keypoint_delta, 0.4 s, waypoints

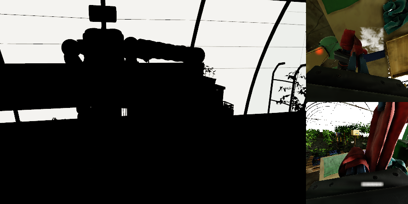R -86 292 1239, 94 0 -33, -32 -26 -91, 4. L -119 174 1202, 0 100 0, -33 0 -94, 7. Base. Camera 1282, 0 23 97, 100 -1 0

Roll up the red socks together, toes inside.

R501500501498498495500501504 L515496524498500496501500505 B500500500
